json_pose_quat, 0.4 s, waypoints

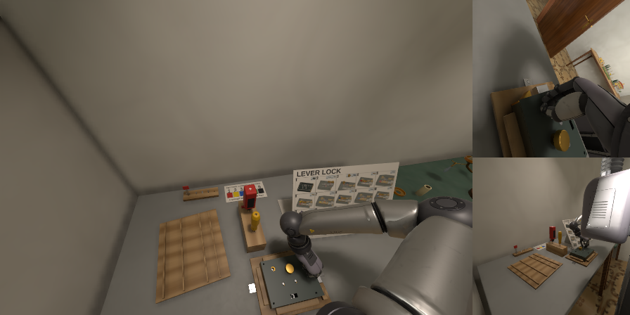R 229 -272 882, 0 0 -100, -87 -50 0, 3, tips 13 31 104, 19 47 105, 5 46 104, -8 35 51. Base. Camera 132 -17 1512, 72 -13 -68, -17 -98 0
{"arm": {"position": [0.229, -0.272, 0.882], "rotation": [0.000, -0.865, 0.502, -0.002], "gripper": 0.003, "thumb": [0.013, 0.031, 0.104], "index": [0.019, 0.047, 0.105], "middle": [0.005, 0.046, 0.104], "ring": [-0.008, 0.035, 0.051]}, "base": [0.000, 0.000, 0.000]}

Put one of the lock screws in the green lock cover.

{"arm": {"position": [0.228, -0.272, 0.881], "gripper": 0.011, "thumb": [0.013, 0.027, 0.104], "index": [0.020, 0.053, 0.105], "middle": [0.005, 0.051, 0.104]}}
